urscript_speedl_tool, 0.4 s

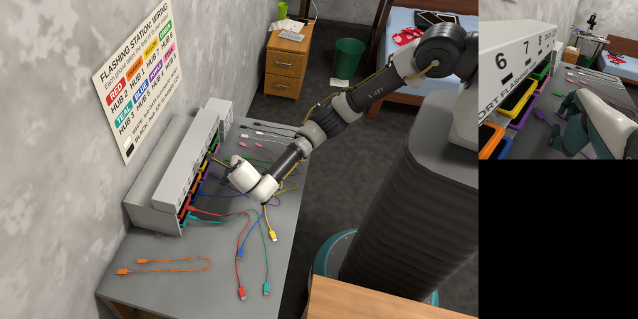R -47 935 724, -41 90 14, 32 0 95, 11, tips 18 28 107, 18 65 108, 6 43 74, -10 40 66, -21 39 59. Base. Camera 1768, 0 76 65, 100 0 0

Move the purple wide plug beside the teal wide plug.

speedl(in_tool([0.016, 0.005, 0.054, -0.02, 0.00, -0.01]), a=5)
rq_move(227)
set_thumb([0.000, 0.000, 0.000])
set_index([0.000, 0.000, 0.000])
set_middle([0.000, 0.000, 0.000])
set_ring([0.000, 0.000, 0.000])
set_little([0.000, 0.000, 0.000])
set_base([0.000, 0.000, 0.000])
